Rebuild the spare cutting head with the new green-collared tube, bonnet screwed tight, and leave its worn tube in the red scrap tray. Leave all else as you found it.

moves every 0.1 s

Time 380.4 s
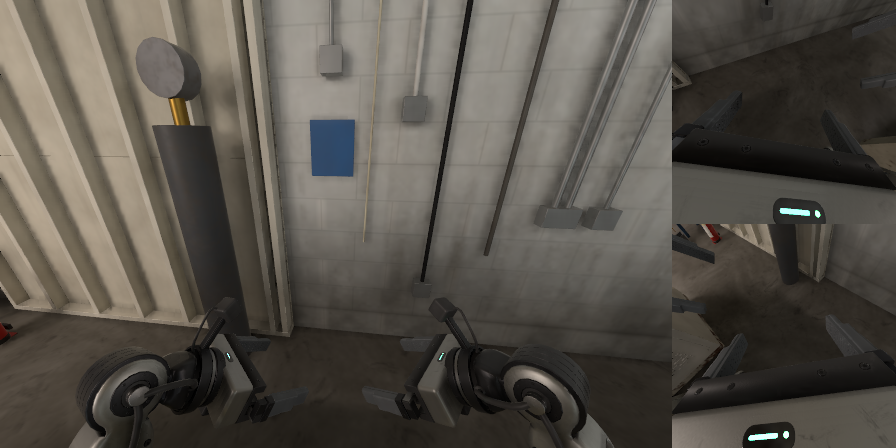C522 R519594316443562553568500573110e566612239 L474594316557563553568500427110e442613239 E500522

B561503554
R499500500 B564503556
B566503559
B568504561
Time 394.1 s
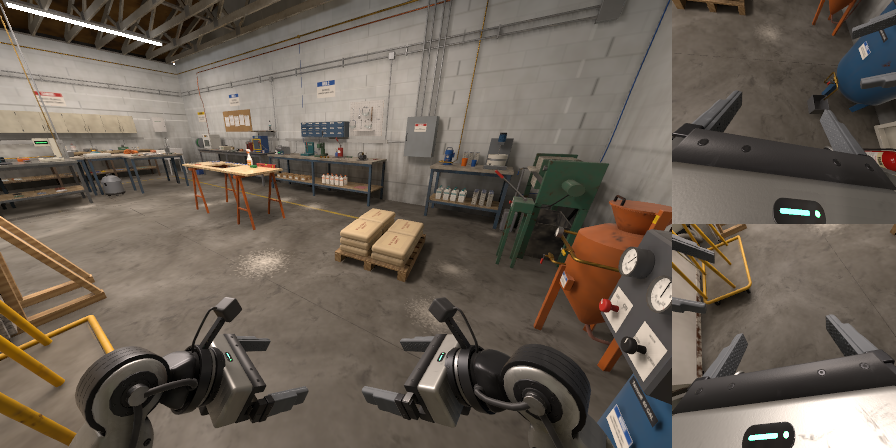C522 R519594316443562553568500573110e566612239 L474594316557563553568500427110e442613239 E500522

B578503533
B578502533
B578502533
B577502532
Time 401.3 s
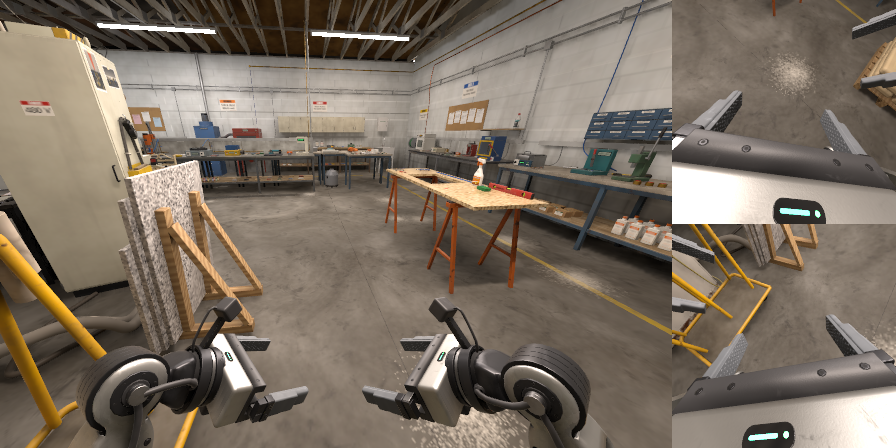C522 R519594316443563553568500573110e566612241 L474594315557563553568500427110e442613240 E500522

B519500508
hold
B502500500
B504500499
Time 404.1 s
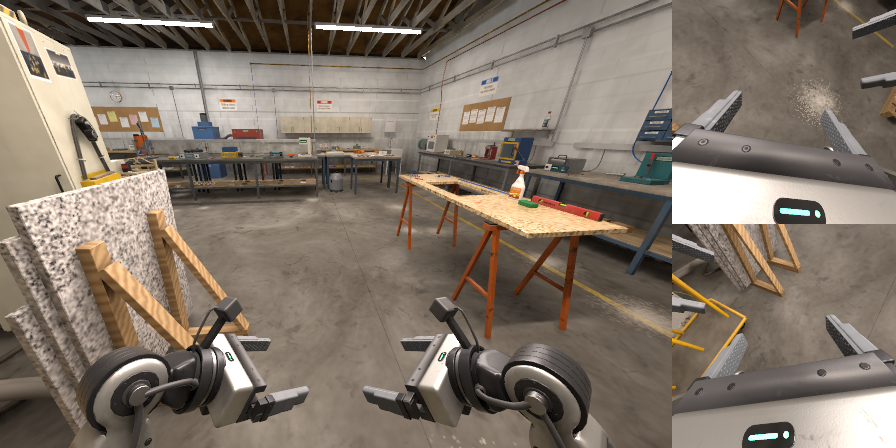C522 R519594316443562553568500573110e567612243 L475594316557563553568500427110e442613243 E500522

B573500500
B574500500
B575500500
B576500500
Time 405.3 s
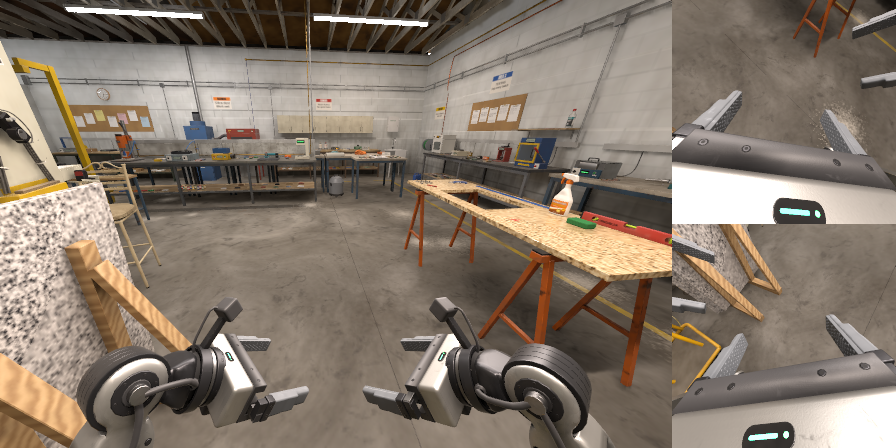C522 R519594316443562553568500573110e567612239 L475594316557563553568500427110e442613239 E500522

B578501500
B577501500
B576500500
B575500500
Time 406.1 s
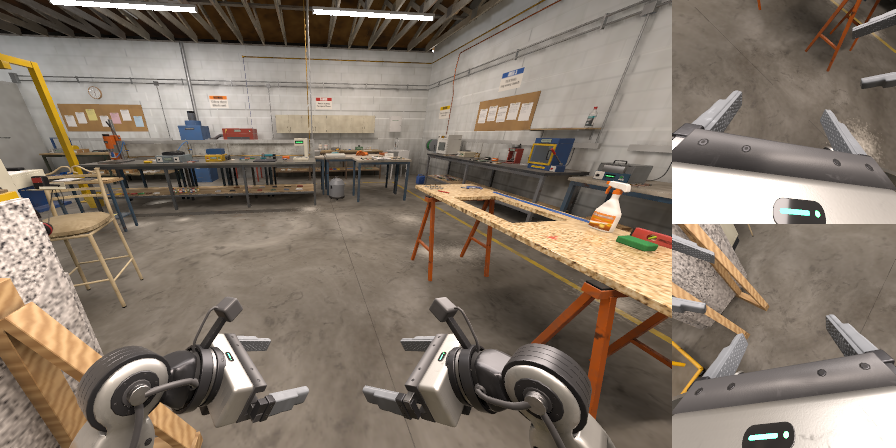C522 R519594316443562553568500573110e567612243 L475594316557563553568500427110e442613243 E500522

B568500499
B566500500
B564500500
B562500500
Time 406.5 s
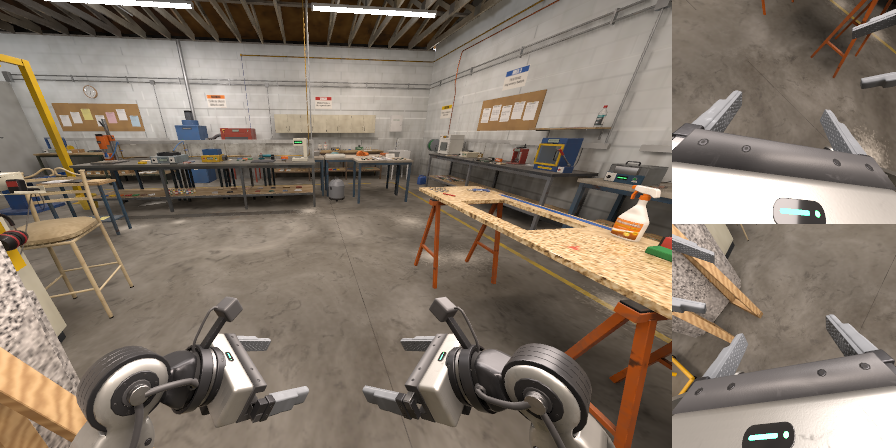C522 R519594316443562553568500573110e567612243 L475594316557563553568500427110e442613242 E500522

B560500500
B558500500
B555500500
B552500500
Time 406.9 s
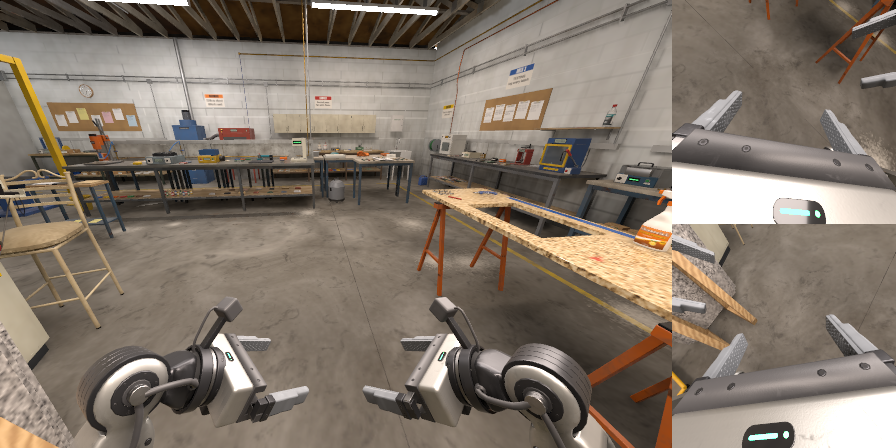C522 R519594316443562553568500573110e567612242 L475594316557563553568500427110e442613242 E500522

B550500500
B547500500
B544500500
B541500500
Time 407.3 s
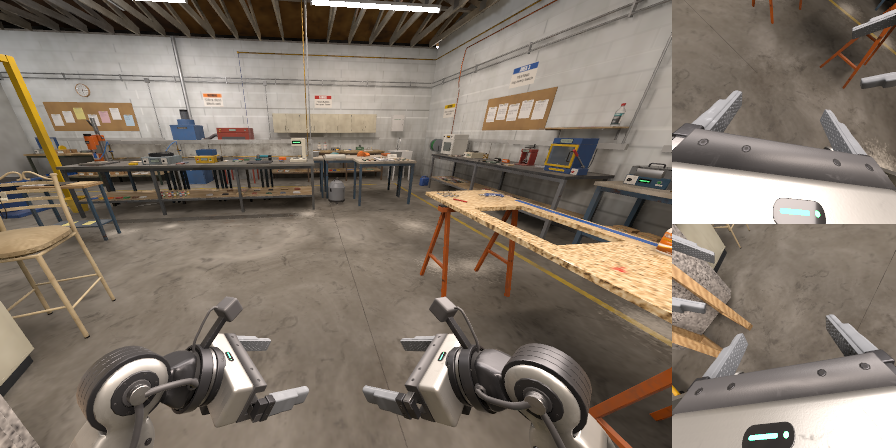C522 R519594316443563553568500573110e567612241 L475594316557563553568500427110e442613241 E500522

B539500500
B536500500
B532500500
B528500500
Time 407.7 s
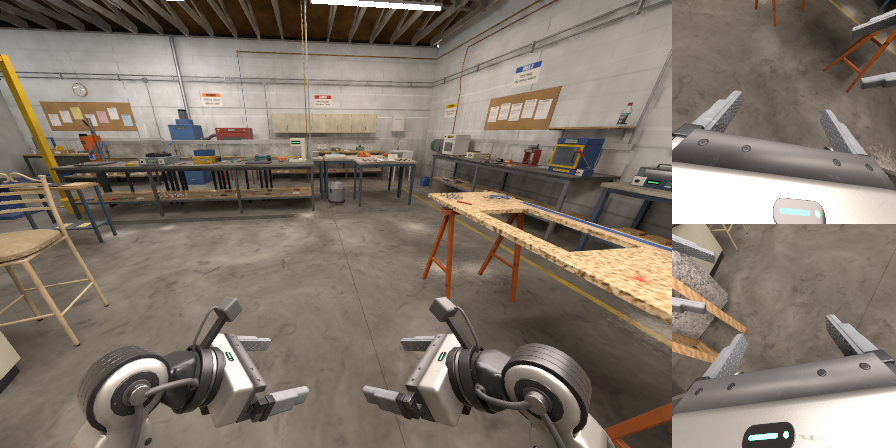C522 R519594316443562553568500573110e567612241 L475594316557563553568500427110e442613240 E500522

R500500499 B525500500
B523500500
B519500500
B515500500
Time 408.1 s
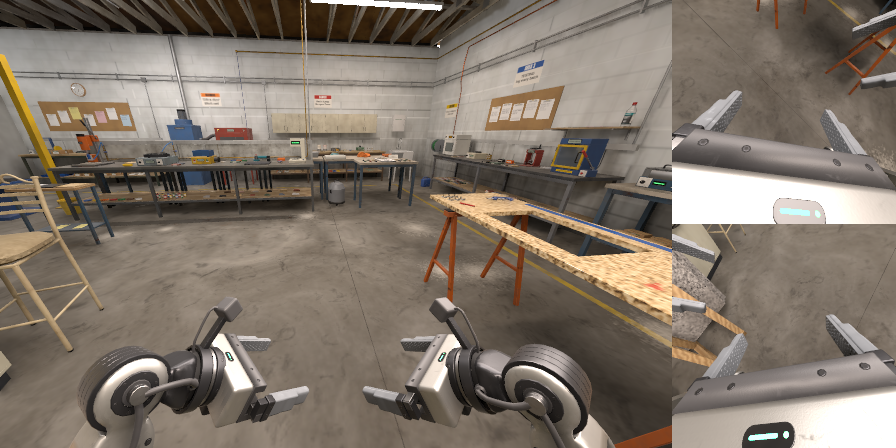C522 R519594316443562553568500573110e567612239 L475594316557563553568500427110e442613239 E500522

B512500500
B509500500
B505500500
hold
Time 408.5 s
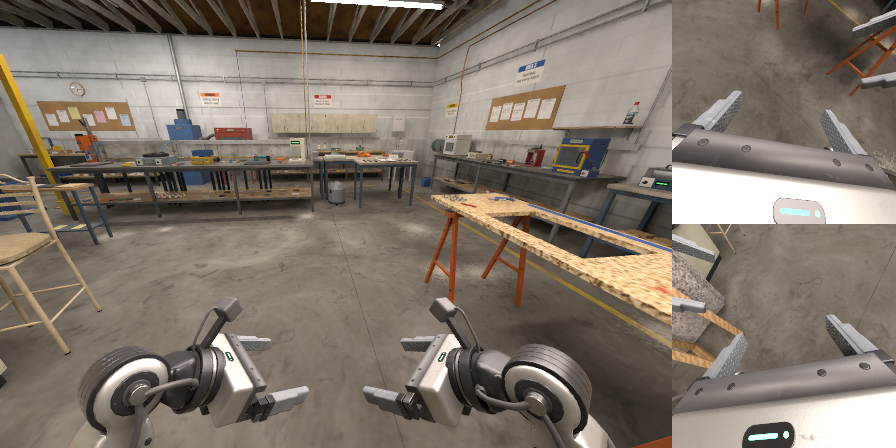C522 R519594316443562553568500573110e567612239 L475594316557563553568500427110e442613239 E500522

B502500500
B506500500
B510500500
L500501501 B513500500
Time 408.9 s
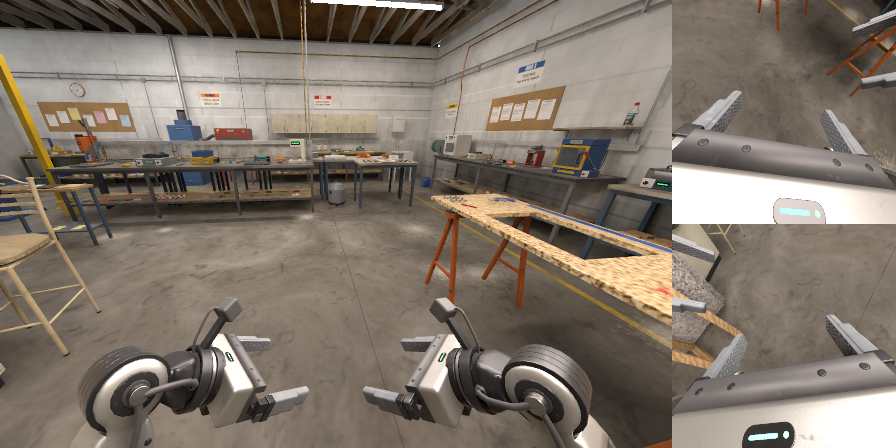C522 R519594316443562553568500573110e567612240 L475594316557563553568500427110e442613240 E500522

B517500500
B520500500
B524500500
B527500500
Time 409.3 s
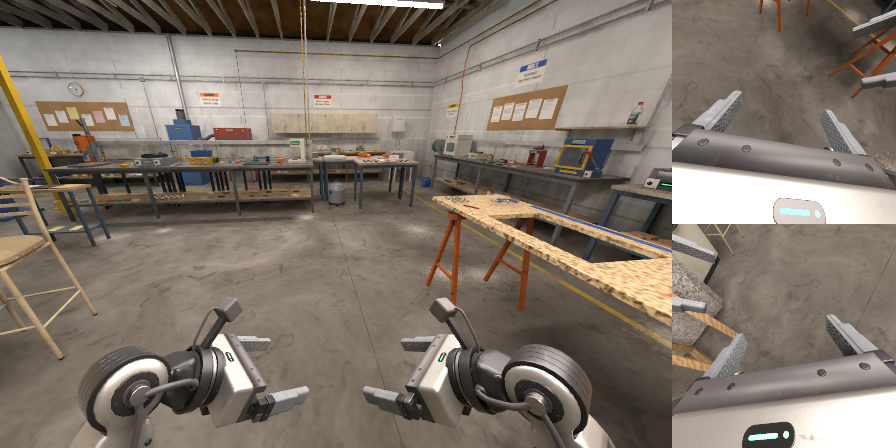C522 R519594316443562553568500573110e567612241 L475594316557563553568500427110e442613240 E500522

B531500499
B534500499
B537500499
B540500500
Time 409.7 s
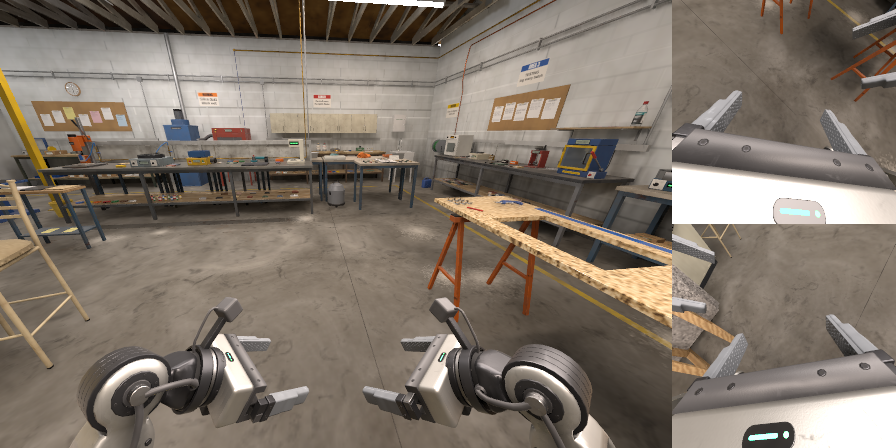C522 R519594316443562553568500573110e567612239 L475594316557563553568500427110e442613239 E500522

B543500500
B546500499
B549500499
B552500499
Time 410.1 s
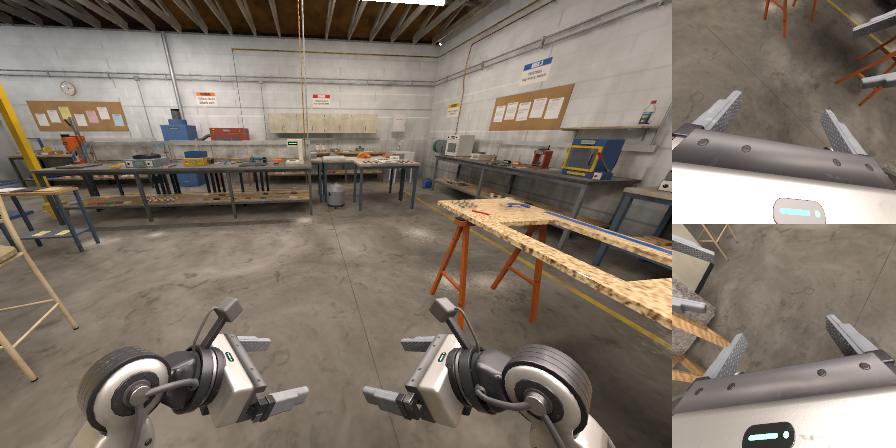C522 R519594316443562553568500573110e567612239 L475594316557563553568500427110e442613239 E500522

B555500500
B557500499
B559500499
B562500499
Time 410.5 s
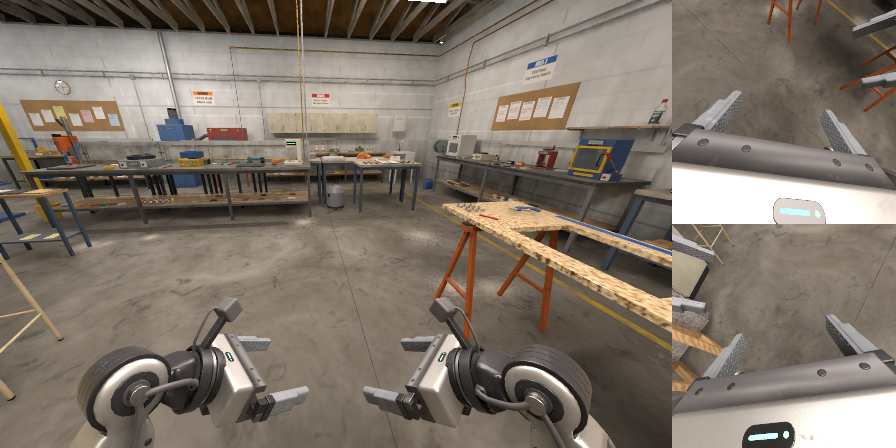C522 R519594316443562553568500573110e567612239 L475594316557563553568500427110e442613239 E500522

B564500500
B566500499
B568500499
B570500499
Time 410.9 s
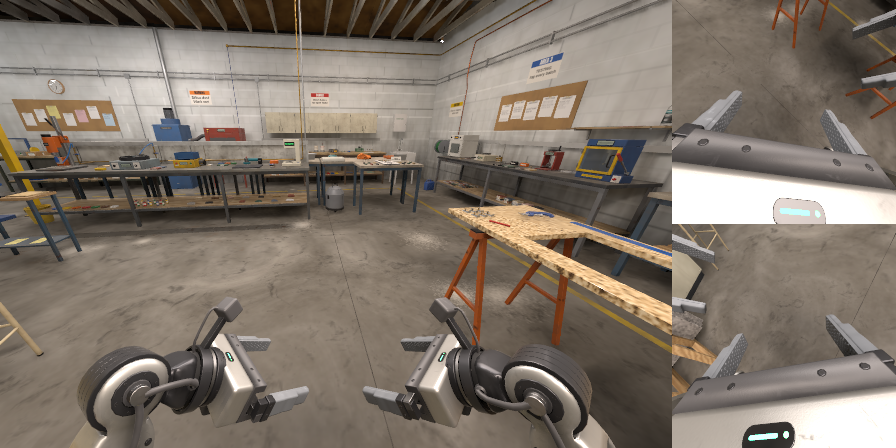C522 R519594316443562553568500573110e567612239 L475594316557563553568500427110e442613239 E500522

B571500499
B572500499
B574500499
B575500499
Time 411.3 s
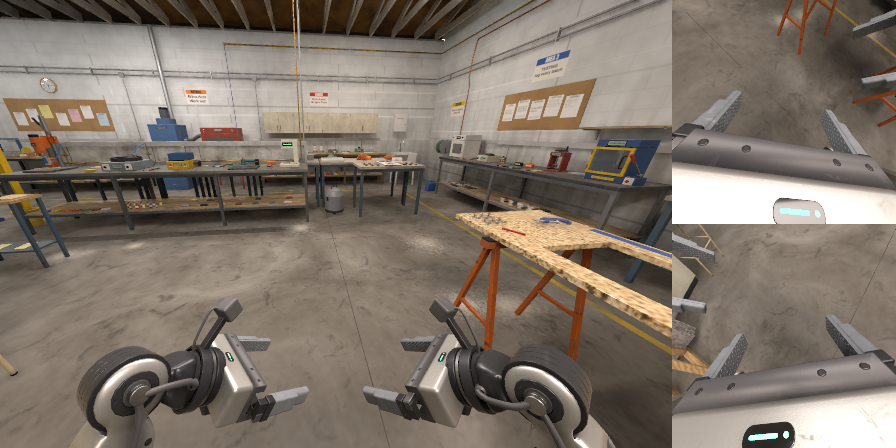C522 R519594316443562553568500573110e567612239 L475594316557563553568500427110e442613239 E500522

B576500499
B577500499
B577499499
B578499499
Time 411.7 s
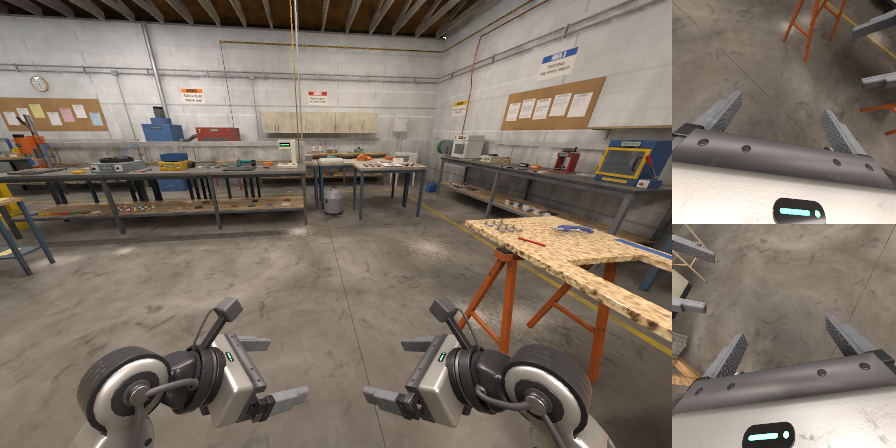C522 R519594316443562553568500573110e567612243 L475594316557563553568500427110e442613243 E500522

B578500499
B578500499
B578500499
B578500499
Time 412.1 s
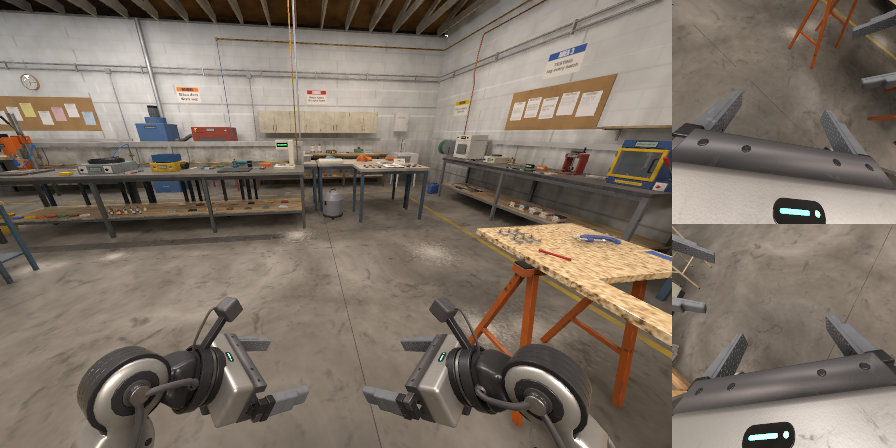C522 R519594316443562553568500573110e567612239 L475594316557563553568500427110e442613239 E500522

B578500499
B577500499
B576500499
B575500499
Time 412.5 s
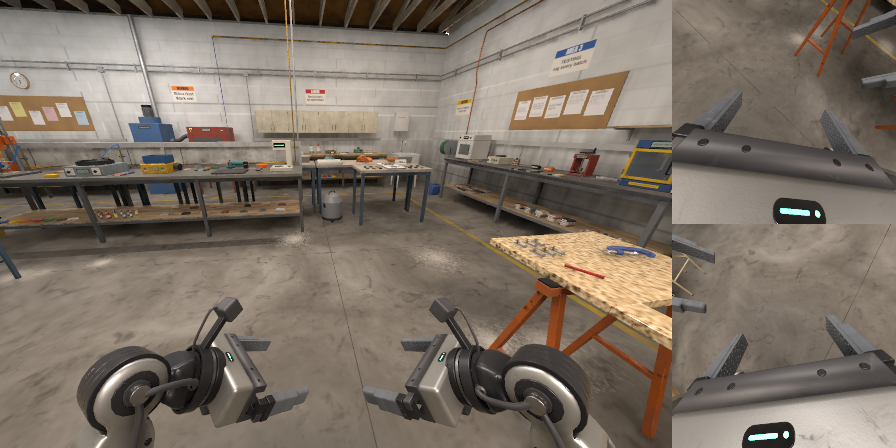C522 R519594316443562553568500573110e567612239 L475594316557563553568500427110e442613239 E500522

B574500499
B573500499
B572500499
B570500499
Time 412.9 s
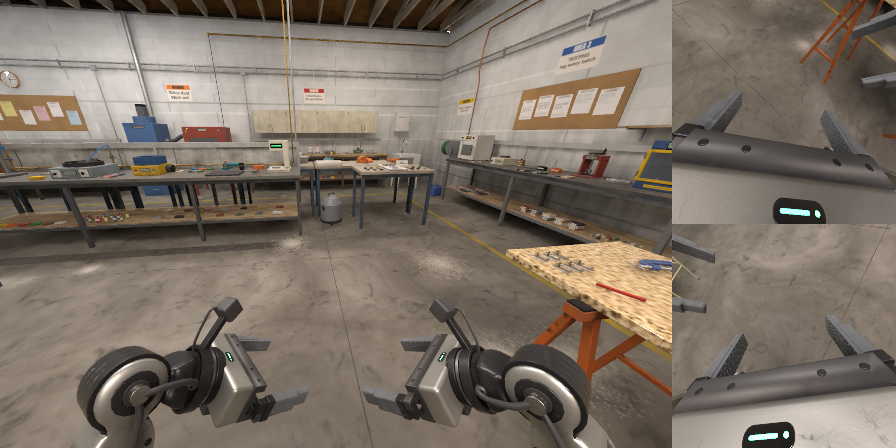C522 R519594316443562553568500573110e567612239 L475594316557563553568500427110e442613239 E500522

B568500499
B567500499
B565500499
B563500499
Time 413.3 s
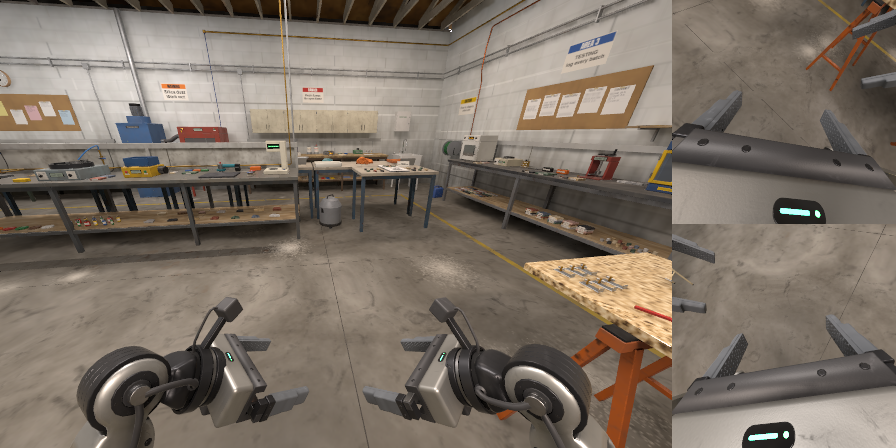C522 R519594316443562553568500573110e567612239 L475594316557563553568500427110e442613239 E500522

B560500499
B558500500
B555500500
B553500499
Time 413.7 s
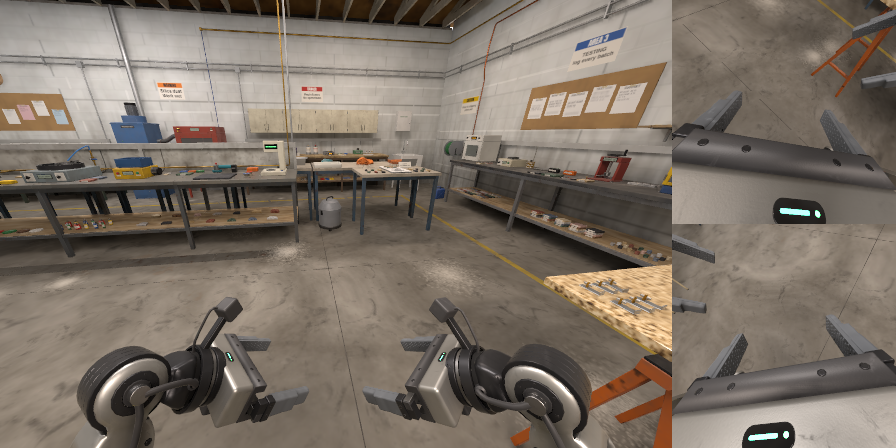C522 R519594316443562553568500573110e567612239 L475594316557563553568500427110e442613239 E500522

B550500499
B547500499
B544500500
B541500500
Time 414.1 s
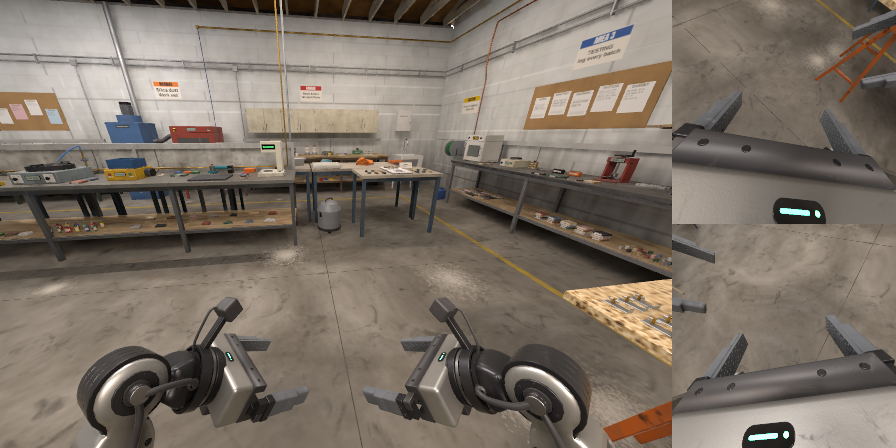C522 R519594316443562553568500573110e567612239 L475594316557563553568500427110e442613239 E500522

B538500500
B535500499
B532500499
B528500499
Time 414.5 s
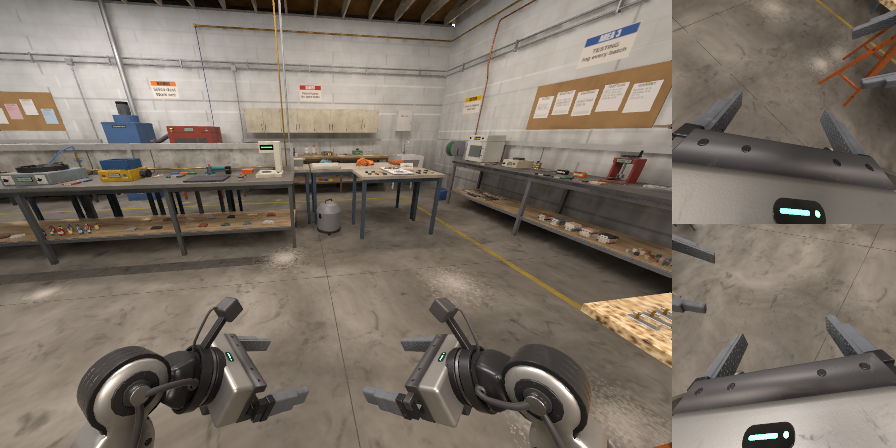C522 R519594316443562553568500573110e567612241 L475594316557563553568500427110e442613240 E500522

B525500500
B521500500
B518500500
B514500500
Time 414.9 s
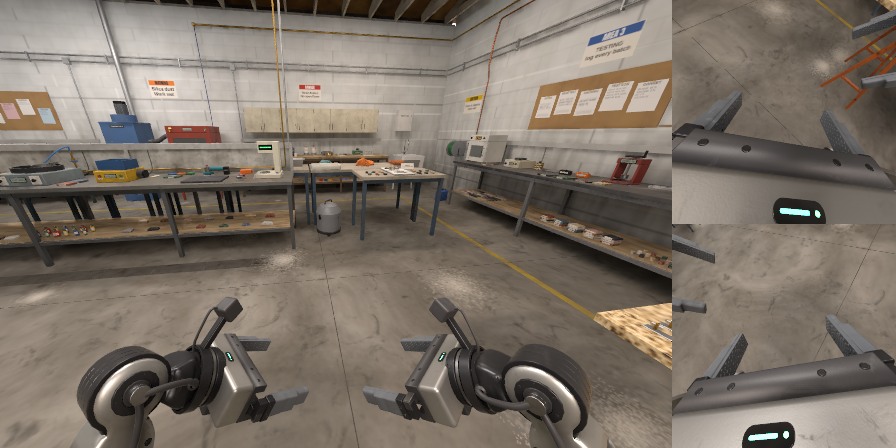C522 R519594316443562553568500573110e567612239 L475594316557563553568500427110e442613239 E500522

B510500500
B507500500
hold
B502500499
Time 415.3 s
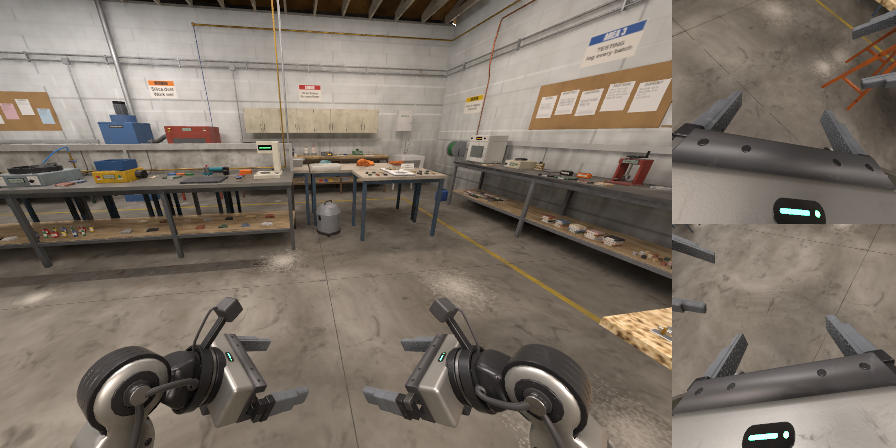C522 R519594316443562553568500573110e567612239 L475594316557563553568500427110e442613239 E500522

B503500498
B507500498
B511500497
B515500495
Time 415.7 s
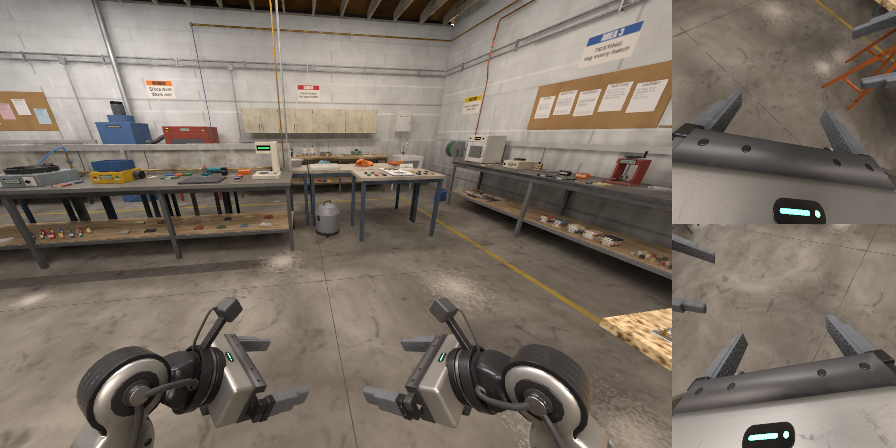C522 R519594316443562553568500573110e567612239 L475594316557563553568500427110e442613239 E500522

B518500493
B521500493
B525500492
B528499490
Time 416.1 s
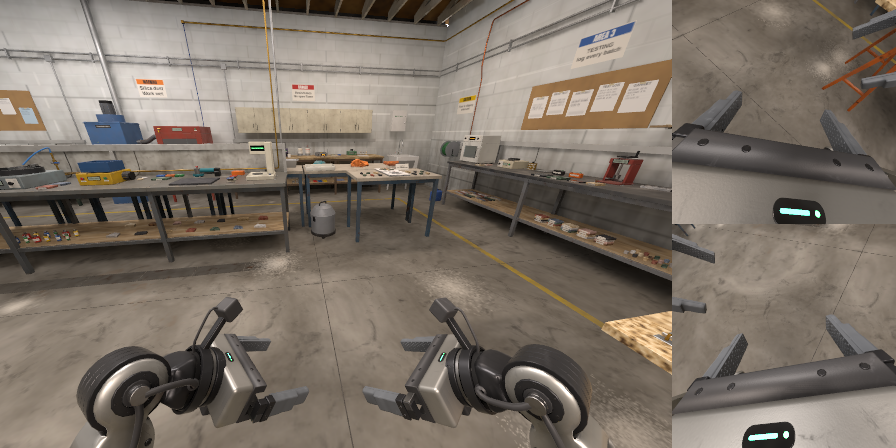C522 R519594316443562553568500573110e567612239 L475594316557563553568500427110e442613239 E500522

B531499489
B534500488
B537500487
B541500486
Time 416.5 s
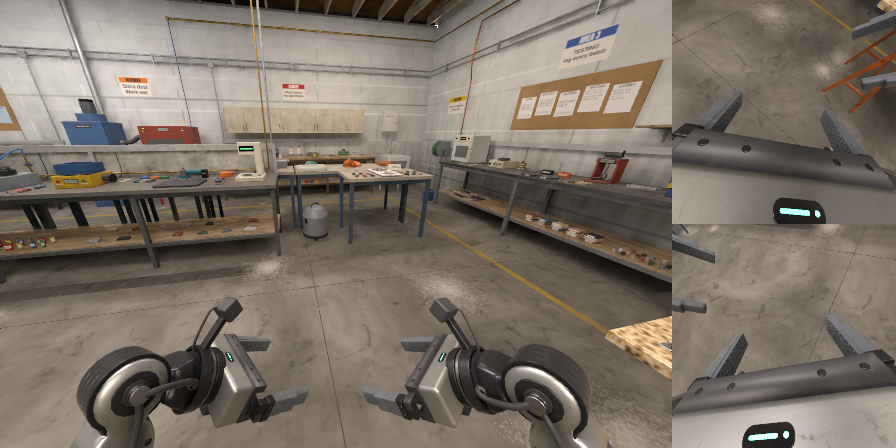C522 R519594316443562553568500573110e567612239 L475594316557563553568500427110e442613239 E500522

B544499485
B546499484
B548499483
B551499482
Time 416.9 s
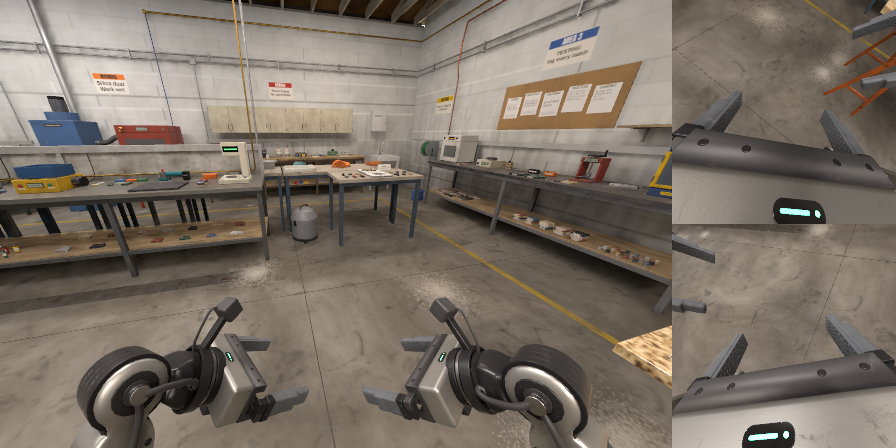C522 R519594316443562553568500573110e567612239 L475594316557563553568500427110e442613239 E500522

B555499482
B557499481
B559499480
B561499478
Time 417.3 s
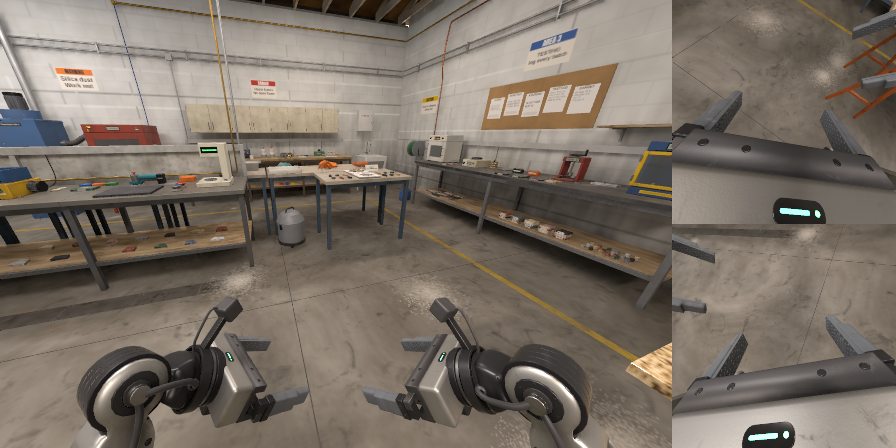C522 R519594316443562553568500573110e567612239 L475594316557563553568500427110e442613239 E500522

B564499478
B566499477
B567498477
B568498476
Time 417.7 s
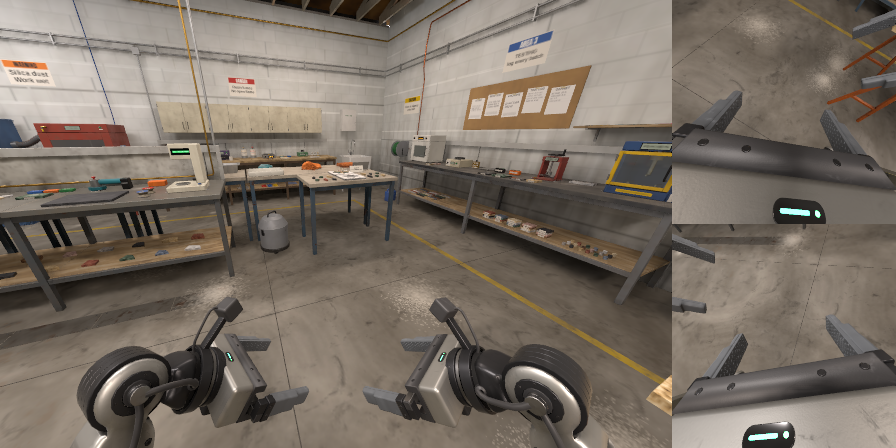C522 R519594316443562553568500573110e567612242 L475594316557563553568500427110e443613243 E500522

B570498476
B572499475
B574499475
B575498474
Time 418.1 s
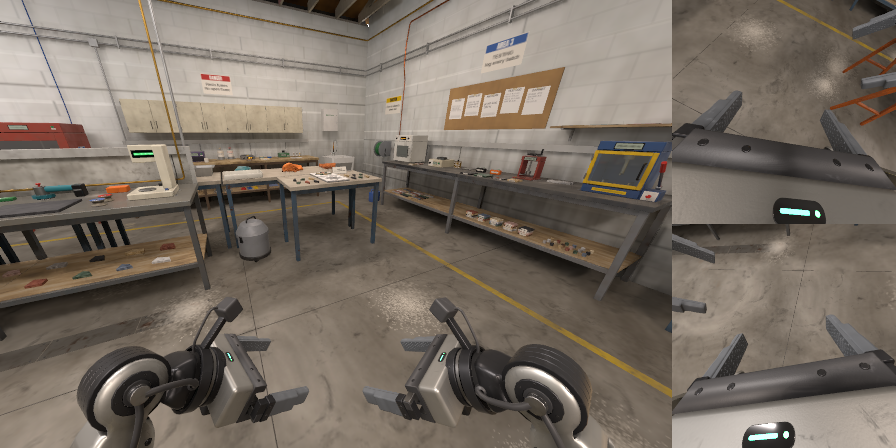C522 R519594316443562553568500573110e567612239 L475594316557563553568500427110e442613239 E500522

B576498474
L501500500 B576498473
B577498473
B577498473
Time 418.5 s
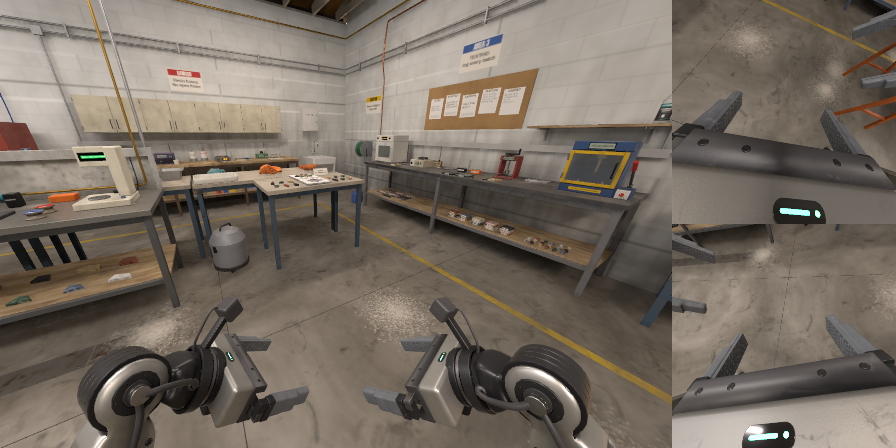C522 R519594316443562553568500573110e567612239 L475594316557563553568500427110e442613239 E500522

B578498473
B578498473
B579498473
B578498473
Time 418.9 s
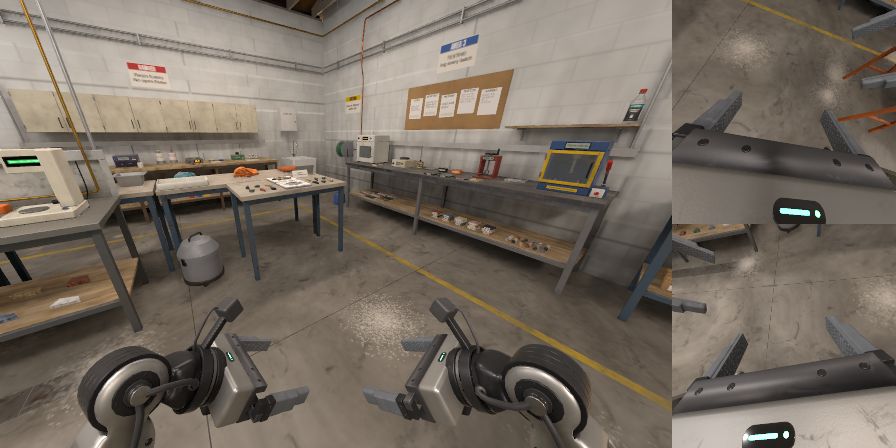C522 R519594316443562553568500573110e567612239 L475594316557563553568500427110e442613239 E500522

B578498473
B577498473
B577499473
B577499474
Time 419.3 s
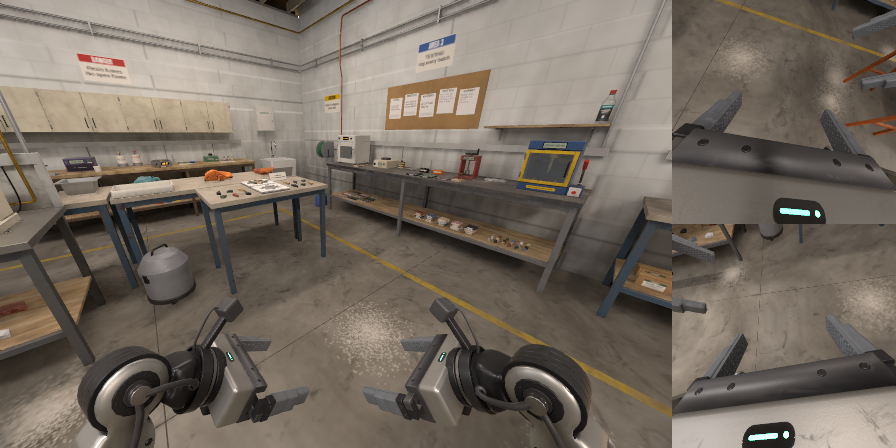C522 R519594316443562553568500573110e567612239 L475594316557563553568500427110e442613239 E500522

B576498474
B574498474
R501500500 B573498475
B572498475
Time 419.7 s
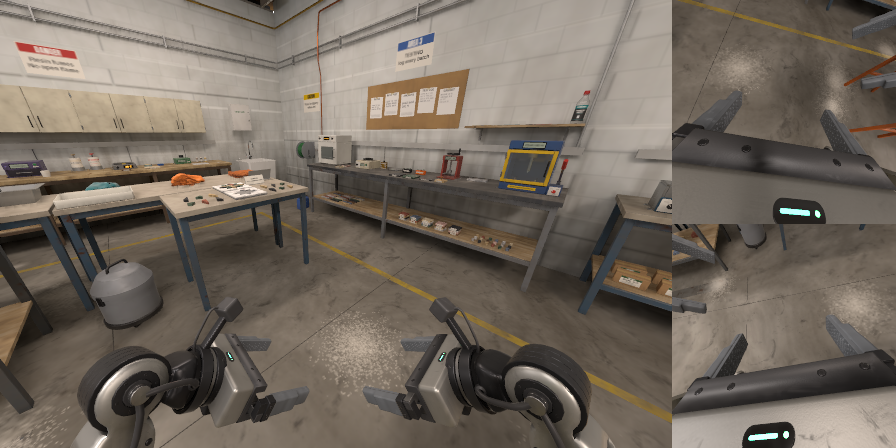C522 R519594316443562553568500573110e567612239 L475594316557563553568500427110e442613239 E500522

B571498476
B569499476
B567499477
B565499477
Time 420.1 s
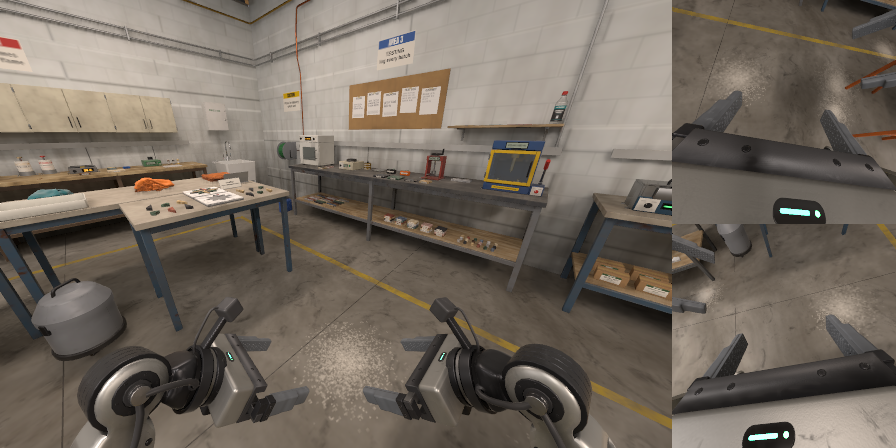C522 R519594316443562553568500573110e567612239 L475594316557563553568500427110e442613239 E500522

B564499478
B562499479
B559499480
B557499480
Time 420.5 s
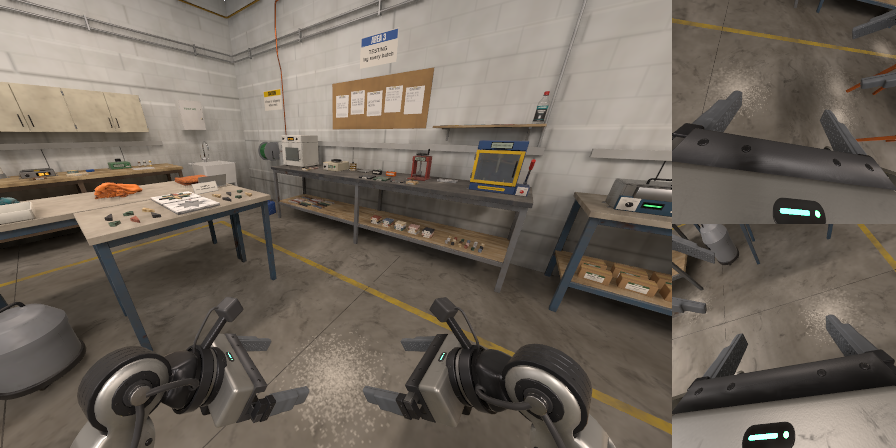C522 R519594316443562553568500573110e567612242 L475594316557563553568500427110e442613242 E500522

B554499481
B552499482
B549499483
B546499484
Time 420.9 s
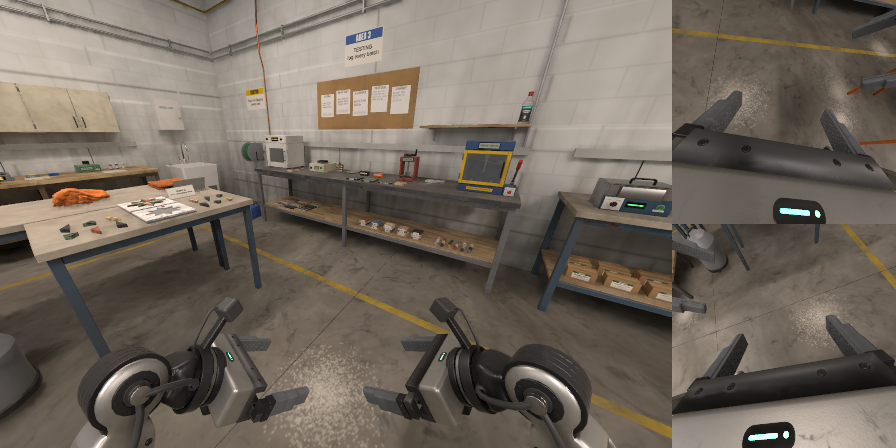C522 R519594316443562553568500573110e567612239 L475594316557563553568500427110e442613239 E500522

B543499485
B541499486
B538500487
B534500488
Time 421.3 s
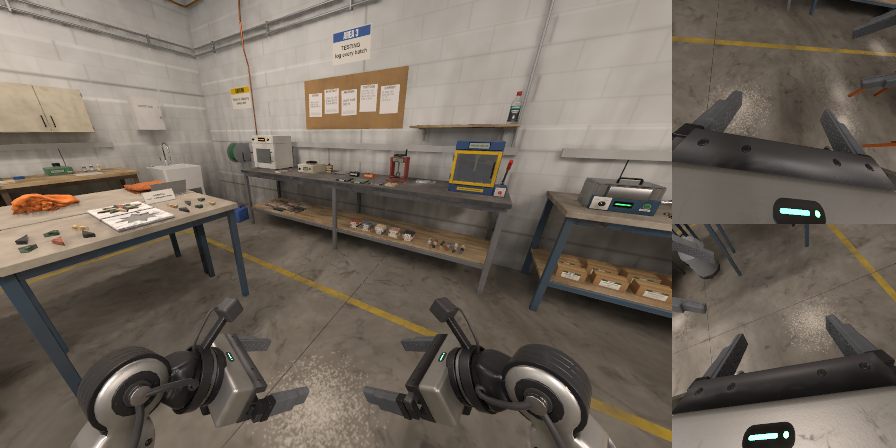C522 R519594316443562553568500573110e567612239 L475594316557563553568500427110e442613239 E500522

B531500489
B528500490
B524500492
B521500493
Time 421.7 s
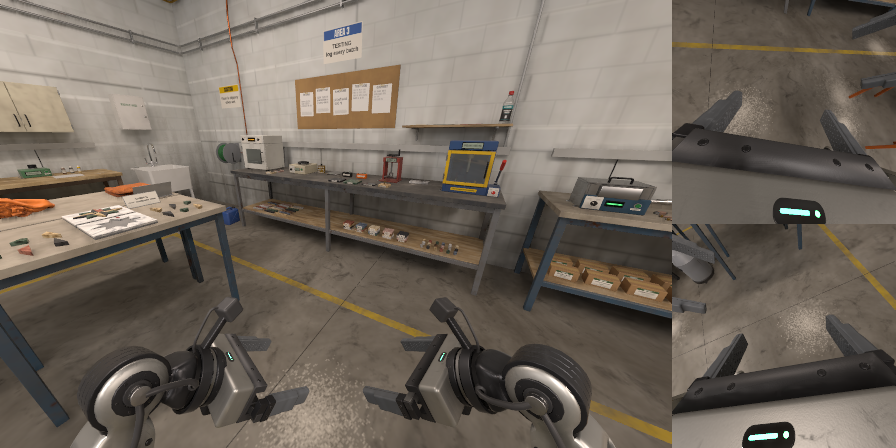C522 R519594316443562553568500573110e567612239 L475594316557563553568500427110e442613238 E500522

B518500494
B515500495
B511500496
B507500497
